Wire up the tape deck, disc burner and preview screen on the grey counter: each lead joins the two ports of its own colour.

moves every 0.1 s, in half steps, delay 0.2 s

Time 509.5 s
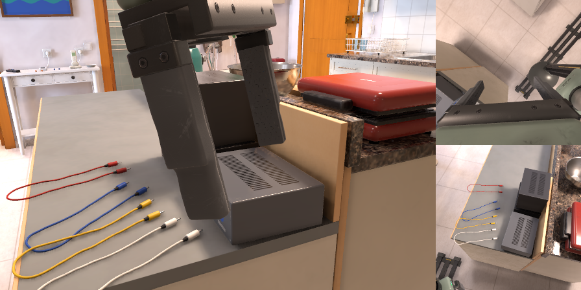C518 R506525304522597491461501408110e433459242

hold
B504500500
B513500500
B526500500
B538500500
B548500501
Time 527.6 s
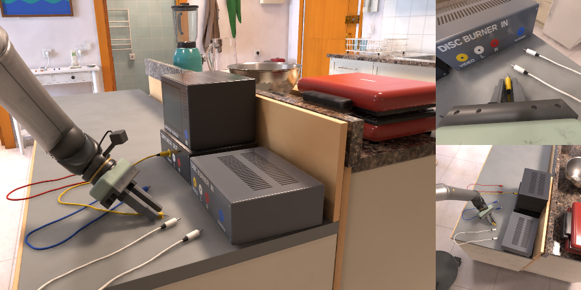C518 R469593414575566491488500401017e414492355

hold
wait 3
R500478500501498503500
R500454504501492503500
R503436520500482500500
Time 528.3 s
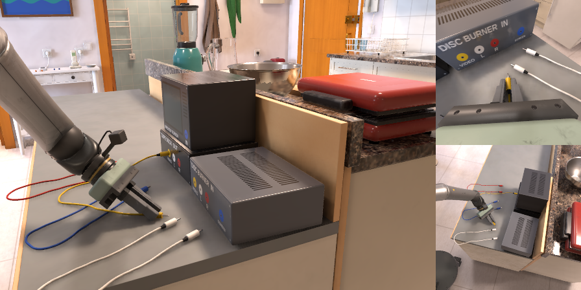C518 R469593414575566491488500401011e414492355

R508436540500472500500
R511462565500468500500
R514496580500464500500
R526530570500464500500
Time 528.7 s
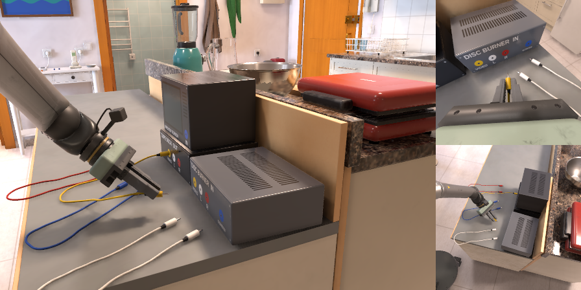C518 R469581419575566501501500400011e413486349

R541540547502466501500
R539530525502474501500
R527512512500482500500
R513502505500490500500
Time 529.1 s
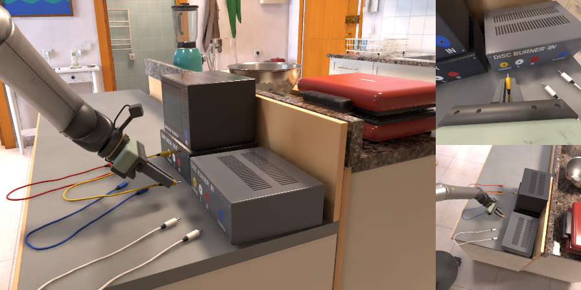C518 R476585433572567520527500404011e418490352

hold
hold
hold
hold
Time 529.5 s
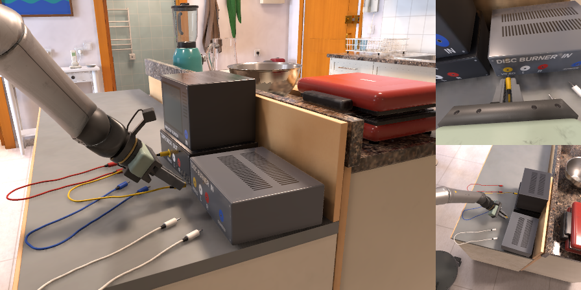C518 R479586435570567526535500406011e420491351

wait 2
R506498501
R510498503
R512498504
R513500505
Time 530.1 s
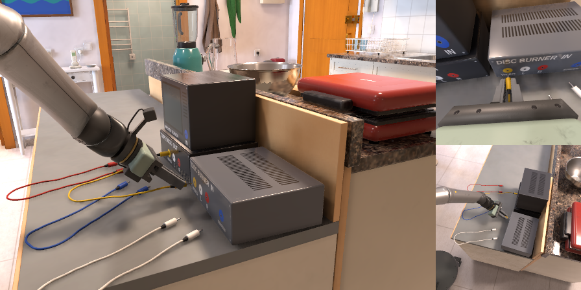C518 R480586435570567526535500406011e420491351

R515500506e516506499
R515500506
R518500505
R518500505
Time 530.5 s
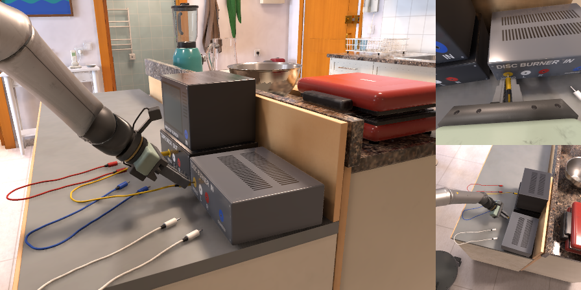C518 R482586436570567526535500406011e422492351

R520500506
R523500508
hold
hold
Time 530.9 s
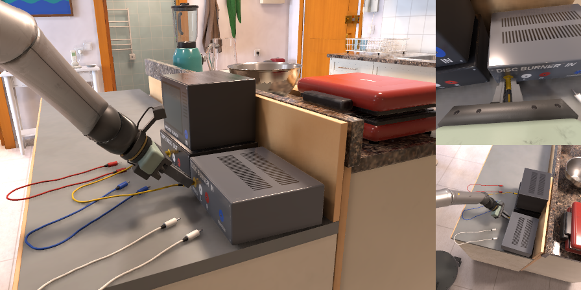C518 R484586437569568526535500406011e423493352

R506500501
R501500498
R499500497
hold
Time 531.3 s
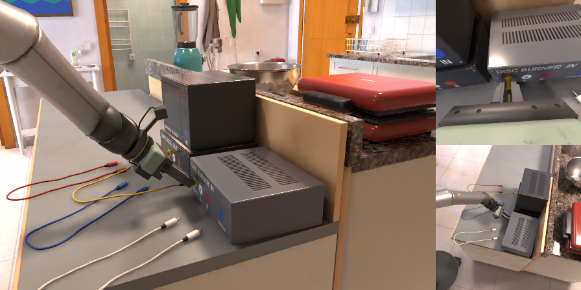C518 R485586437569567526535500406011e424493352

hold
R499500497500502500512
hold
hold
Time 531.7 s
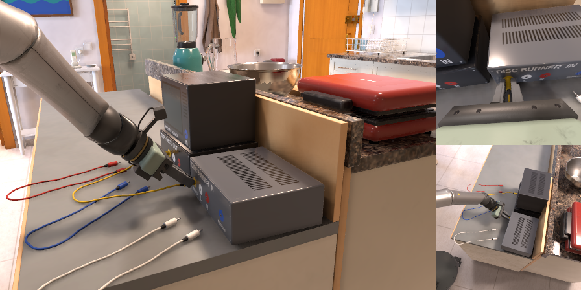C518 R485586437569567526535500406012e423493352

hold
R493488496500498500503
R481468488
R477456466500494500504
R481460433498486499500
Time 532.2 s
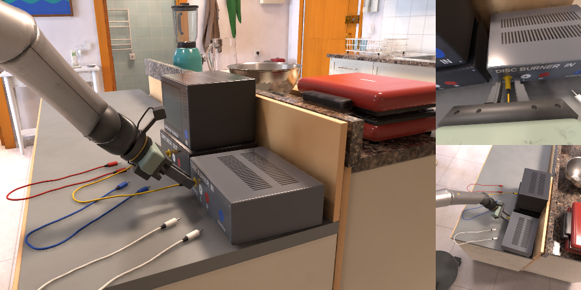C518 R484585436569567526535500406026e423492351

R490470411500478500503
R499486402500474500500
R508498400500474500504e497450424
R510502399500474500500e510458421
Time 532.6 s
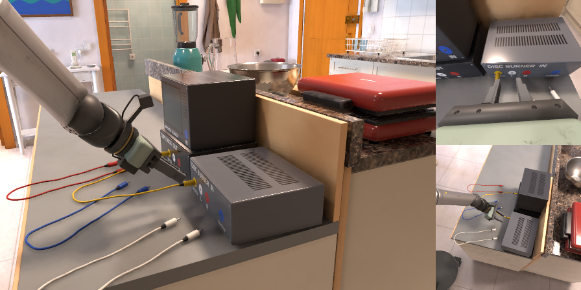C518 R480576423567566534545500411033e418478339

R510510399497474501500e522468424
R507522402497474501500
R503528422500478500500
R500524453500486500500
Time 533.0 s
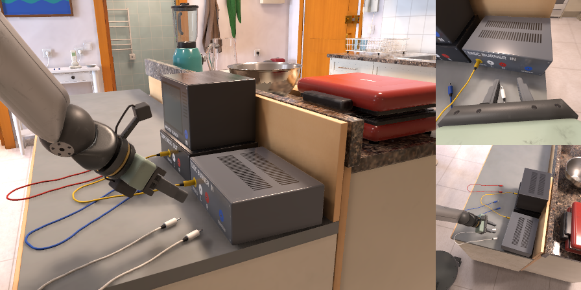C518 R481577401559567546562500421037e420469321

R499516481500492500500
hold
hold
hold
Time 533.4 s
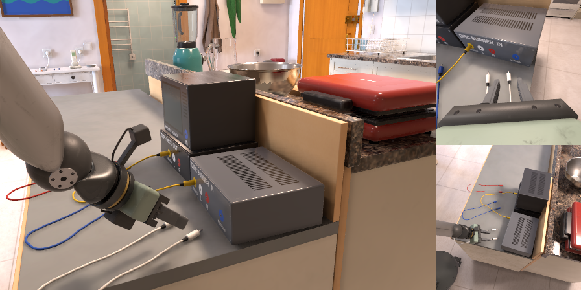C518 R481582389553567553571500429037e427468312

hold
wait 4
R501500498
hold
R501500498
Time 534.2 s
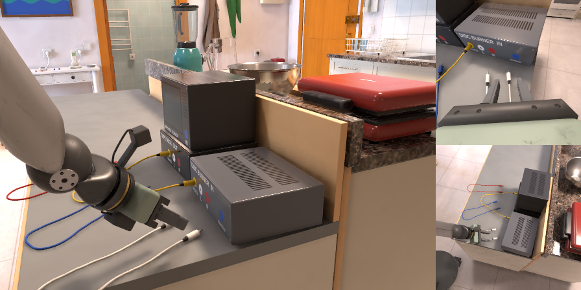C518 R482582389553567553571500429037e427468312

hold
hold
hold
R516506517499500502485
R531516532499500502479
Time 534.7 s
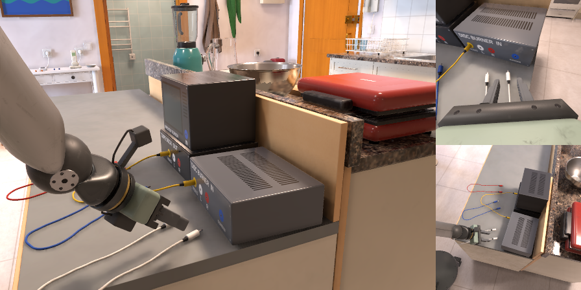C518 R482582388553567553571500429037e427468312

R530534529e548532521
R519546519500498500500e561538512
R512540511e549532510
R503528506
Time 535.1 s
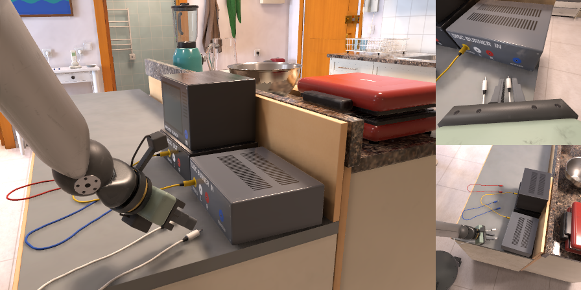C518 R487587394552567552571500429016e433472316

R499516502
R500510500
R501506498
hold
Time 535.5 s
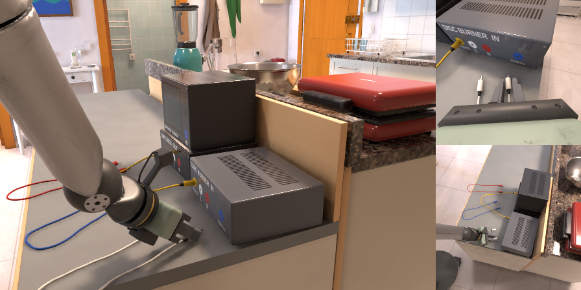C518 R488593395552567553571500430016e440477318

R500502500500500500484
hold
hold
hold
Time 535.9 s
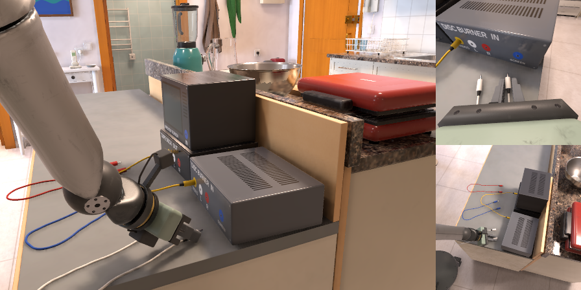C518 R488593395552567553571500430011e441478318

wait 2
R499480502
R498458504500504500500
R494440515500512500500
R489438535500520500500
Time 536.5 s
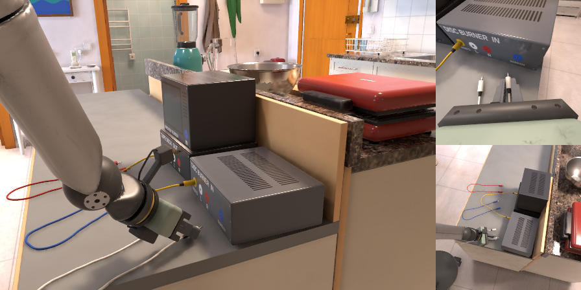C518 R488590395552567553571500430010e440477317

R480452560500524500500
R475476577500526500500
R473494585500528500500e466528573
R471508584500528500500e486538569
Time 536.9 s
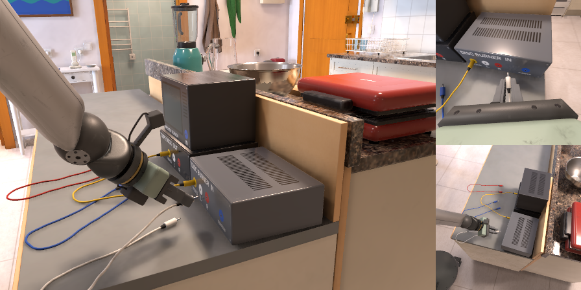C518 R485579405559567545560501420010e425472323

R481530569500526500500
R492544554500524500500
R506534532500518500500
R513514514500510500500
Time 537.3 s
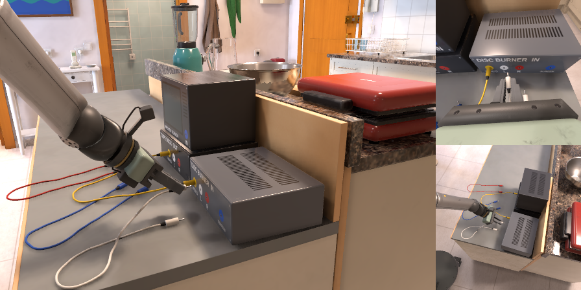C518 R480583422567567531542500409010e420480339

R512502504
R504500502500502500500
hold
hold
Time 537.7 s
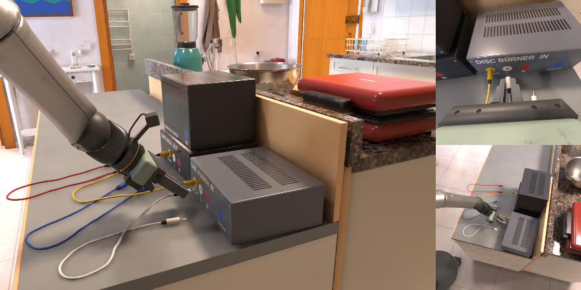C518 R482586425569567526535500406010e422486345

hold
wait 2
R504500500
R510498503
R513498505
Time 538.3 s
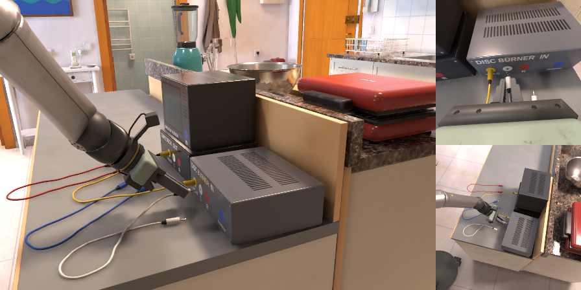C518 R482586425569567526535500406010e422486345

R513500505
R513502505
R515500506
R516500504
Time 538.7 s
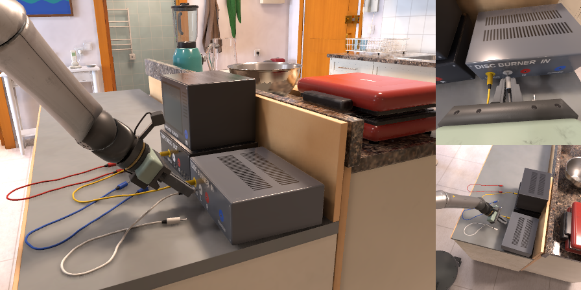C518 R485586426569567526535500406010e423487346

R518500505
R520500506501500498500
R523500508
hold
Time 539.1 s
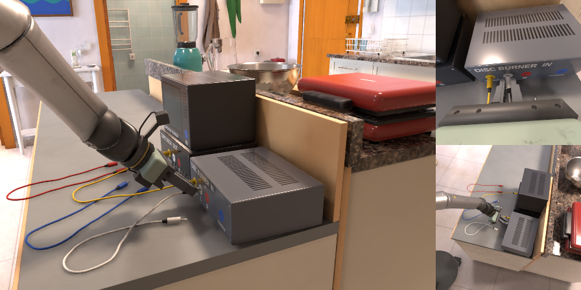C518 R487586427569568526535500406010e424488346

hold
R506500501
R499500497
hold
